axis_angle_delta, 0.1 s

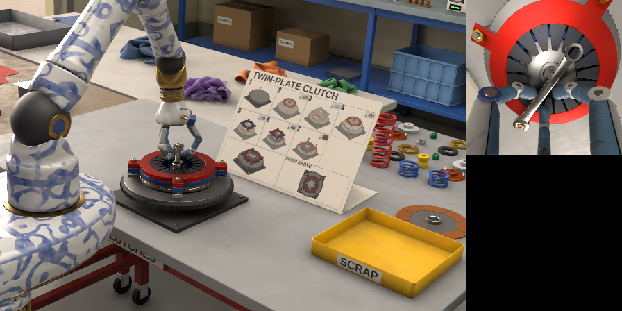R 520 93 106, 0 -11 -99, -71 70 -8, 29, tips 0 -22 133, 20 11 133, -19 11 132. Base. Camera -721 -1141 822, 71 60 -37, 66 -75 6

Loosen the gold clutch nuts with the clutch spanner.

position: 0.2 0.0 -0.3; rotation: 0.73 0.66 -0.18 3.4; gripper: 2.8; thumb: 0.0 0.0 0.0; index: -0.1 -0.1 -0.1; middle: -0.1 0.0 0.0
base: 0.0 0.0 0.0
